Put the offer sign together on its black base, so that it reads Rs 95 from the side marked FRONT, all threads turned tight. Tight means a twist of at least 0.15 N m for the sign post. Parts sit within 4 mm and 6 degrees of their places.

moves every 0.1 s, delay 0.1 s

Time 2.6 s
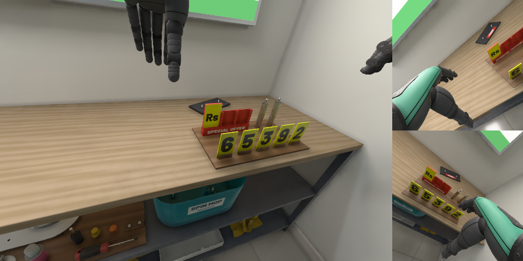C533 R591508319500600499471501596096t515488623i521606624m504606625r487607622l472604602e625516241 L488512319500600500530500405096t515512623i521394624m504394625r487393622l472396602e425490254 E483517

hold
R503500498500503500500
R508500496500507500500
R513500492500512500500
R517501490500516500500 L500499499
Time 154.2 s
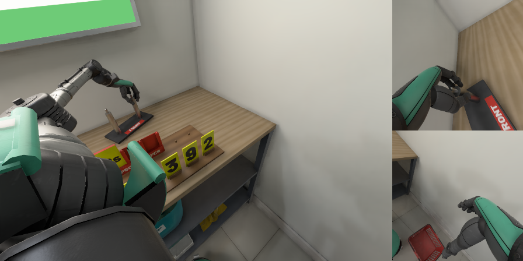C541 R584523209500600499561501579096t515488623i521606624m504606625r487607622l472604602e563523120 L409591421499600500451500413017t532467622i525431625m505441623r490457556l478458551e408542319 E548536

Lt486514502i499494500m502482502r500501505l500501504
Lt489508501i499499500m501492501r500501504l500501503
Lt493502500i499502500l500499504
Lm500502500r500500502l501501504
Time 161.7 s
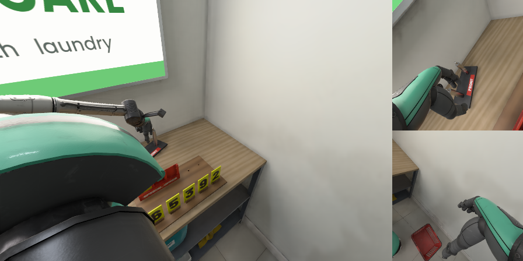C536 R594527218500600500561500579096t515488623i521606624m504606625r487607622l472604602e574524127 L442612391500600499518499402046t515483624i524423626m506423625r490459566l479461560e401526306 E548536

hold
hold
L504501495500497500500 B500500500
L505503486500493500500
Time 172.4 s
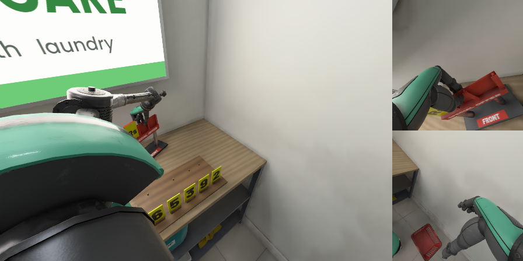C536 R594527218500600500561500579096t515488623i521606624m504606625r487607622l472604602e573524126 L423617428492600499590507457003t514465624i523447626m506446625r490460559l479460553e432545337 E548536

Lt500505500i500492500m500494500r500500501l500500501
L500500500t501511500i500487499m500488500r500500503l500500502
Lt501511500i500487499m500488500r500500504
Lt501506500i500491499l500500502
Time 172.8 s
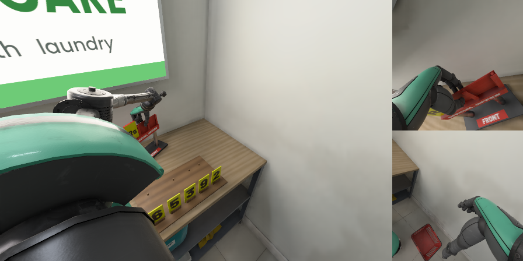C536 R594527218500600500561500579096t515488623i521606624m504606625r487607622l472604602e573524126 L423617428492600499590507456025t515474624i523435625m506435625r491460562l479460555e432545337 E548536

Li500496500m501496501r499500503
Ll500500502
Lr500500502
Ll500500502
Lr500500501
hold
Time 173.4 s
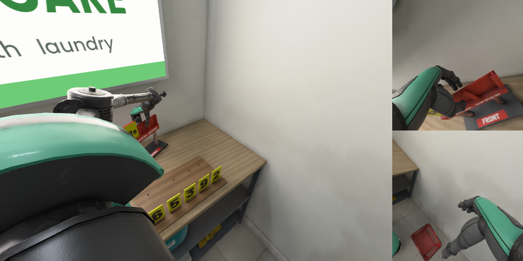C536 R594527218500600500561500579096t515488623i521606624m504606625r487607622l472604602e573524126 L423617428492600499590507456030t515476624i523431625m507431626r490460566l478460559e432545337 E548536

Ll501500501
L500498500t500503501i500497500m500497500
L500492500
L502484498t500502500
L508476493500502500500l500501500
L516473487500503500500
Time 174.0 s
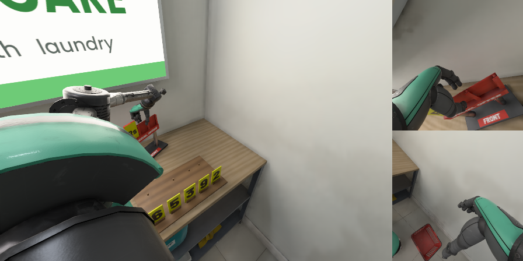C536 R594527218500600499561501579096t515488623i521606624m504606625r487607622l472604602e573524126 L424611427491600499589507456036t515478624i523428625m507428626r490460566l479461559e429543336 E548536

L526479478500504499500
L536490470499506499500
L542502466499507499500
L544510465499507498500
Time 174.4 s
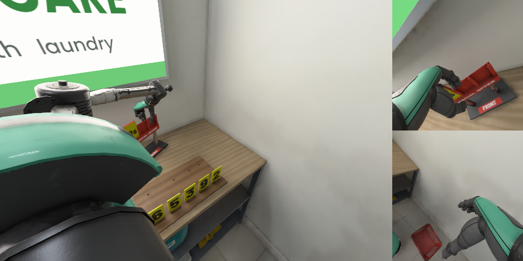C536 R594527218500600499561500579096t515488623i521606624m504606625r487607622l472604602e573524127 L438606416492600500586507449036t515478624i523428625m507428626r490460566l479461559e422539331 E548536

L544516465499507498500
L543518465499507498500
L543521465499507499500
L543522465499506499500
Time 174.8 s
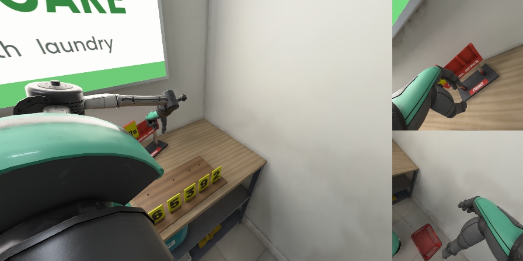C536 R594527218500600499561501579096t515488623i521606624m504606625r487607622l472604602e573524126 L455613402494600501580505441036t515478624i523428625m507428626r490460566l479461559e420539330 E548536

L543523465499506498500
L542522466499507498500
L542522466499507499500
L542522466499507499500e517508511
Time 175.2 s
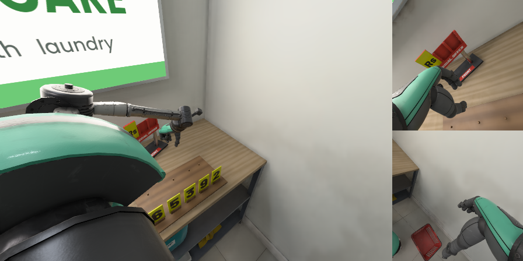C536 R594527218500600500561500579096t515488623i521606624m504606625r487607622l472604602e573524127 L473622388496600501574503433036t515478624i523428625m507428626r490460566l479461559e425543333 E548536

L542522466499506498500e520508511
L542521467499506498500e522509511
L541521465499507499500e526512511
L542519465499507499500
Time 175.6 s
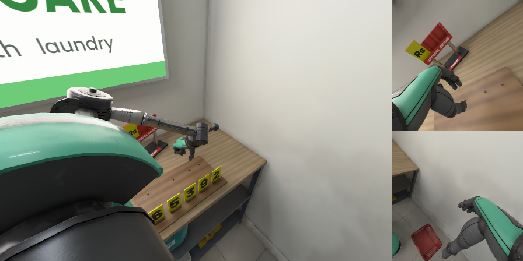C536 R594527218500600500561500579096t515488623i521606624m504606625r487607622l472604602e573524127 L490631374498600500568501427036t515478624i523428625m507428626r490460566l479461559e434546338 E548536

L541517466499506499500
L538515469499506499500
L529510476500505499500
L519506484500503499500
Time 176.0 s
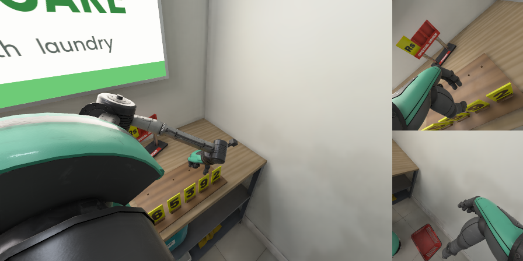C536 R594527218500600500561500579096t515488623i521606624m504606625r487607622l472604602e573524127 L505637361499600500561501421036t515478624i523428625m507428626r490460566l479461559e446552341 E548536

L510502492
hold
hold
hold
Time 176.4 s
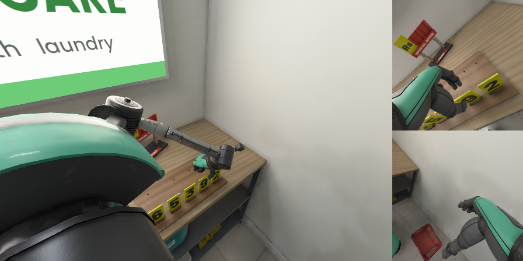C536 R594527218500600500561500579096t515488623i521606624m504606625r487607622l472604602e573524127 L508637359499600500561500421036t515478624i523428625m507428626r490460566l479461559e448553341 E548536

hold
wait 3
L497505499t500495500i500505500m500506500
L495511498500500499500
L495517498i500505500m500506500
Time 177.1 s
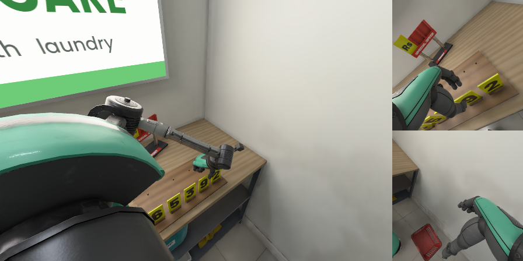C536 R594527218500600500561500579096t515488623i521606624m504606625r487607622l472604602e573524127 L507639359499600499561500421031t515476624i524430625m507431626r490460566l479461559e447554341 E548536

L497519499t500496500i500505500m500506499
L499518499i500505500m500506500
L500514499t500496500i500505500m500506500
L500507500t500496500i500505500m500505500
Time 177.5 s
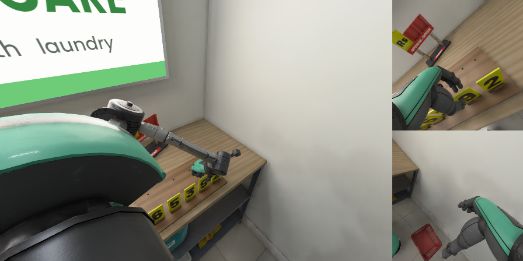C536 R594527218500600500561500579096t515488623i521606624m504606625r487607622l472604602e573524127 L506646359500600499561499421019t515472624i524437626m507438626r490460566l479461559e449557341 E548536

L500502500t500496500i500505500m500506500
L500500500t500496500i500506500m500506500
Lt500496500i500506500m500506500
Lt500496500i500506500m500505500
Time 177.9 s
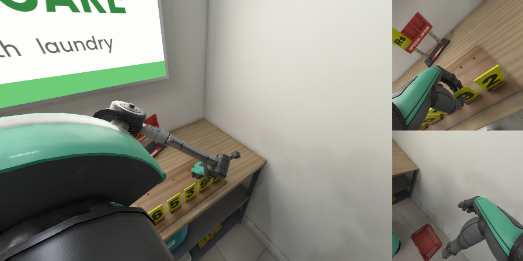C536 R594527218500600500561500579096t515488623i521606624m504606625r487607622l472604602e573524127 L506647359500600499561499421008t515467624i524443626m507445626r490460566l479461559e449557341 E548536

Lt500496500i500506500
Lt500499500i500502499
Lt500495498i499502498m499503498r500500499
Lt501491497i499504498m499505497r500500497l501499498
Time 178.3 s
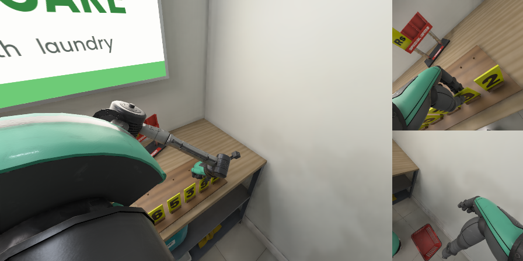C536 R594527218500600500561500579096t515488623i521606624m504606625r487607622l472604602e573524127 L506647359500600499561499421002t515465625i524449626m507448626r490460566l479461559e449557341 E548536

Lt501488496i499504498m499506497
Li499504498r500500497l501500497
Li499505498m500506497r500500497l500500498
Ll500500498
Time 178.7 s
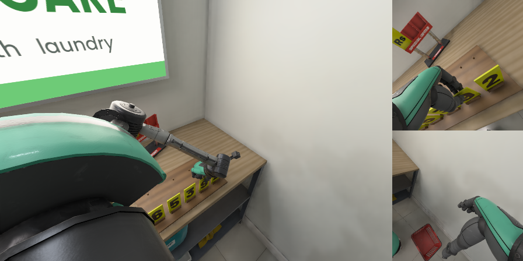C536 R594527218500600500561500579096t515488623i521606624m504606625r487607622l472604602e573524127 L506647359500600499561499421000t515464624i523449625m506449626r490460563l479461556e449557341 E548536

Lr500500497l500500498
hold
Lr500499497l501499498
hold
Ll500500498
